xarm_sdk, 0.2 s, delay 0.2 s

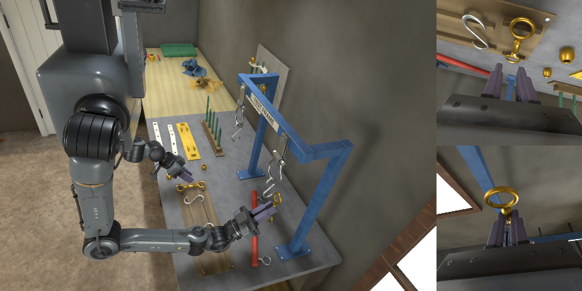R 530 -210 237, 81 18 56, -22 98 0, 12. L 268 79 82, 66 5 -75, -17 98 -9, 26. Base. Camera 238 -751 941, 13 77 -63, 99 -9 9
right.set_servo_cartesian([529.8, -210.4, 237.5, -0.1, 55.9, 12.7])
right.set_gripper_position(105)
left.set_servo_cartesian([268.2, 79.3, 82.0, -172.8, 41.2, -165.2])
left.set_gripper_position(236)
base.move(0.0, 0.0, 0.0)

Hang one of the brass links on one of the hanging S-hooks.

right.set_servo_cartesian([532.1, -195.9, 246.5, 0.1, 52.3, 12.8])
right.set_gripper_position(1)
left.set_servo_cartesian([269.6, 80.0, 58.7, -179.8, 37.9, -167.4])
